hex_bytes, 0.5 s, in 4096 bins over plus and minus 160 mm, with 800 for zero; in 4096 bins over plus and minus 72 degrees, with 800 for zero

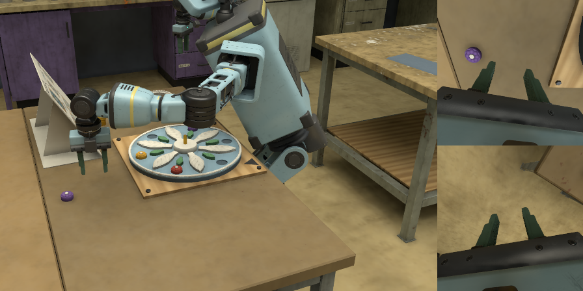R -155 691 2317, 0 100 1, -44 1 -90, 43. L -355 751 1305, 1 100 1, 98 -1 21, 53. Base. Camera 835, 1 46 89, 100 -1 0

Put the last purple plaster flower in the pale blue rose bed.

8008008008008008009CE7853F58AB7FB7FE7E185B800800800
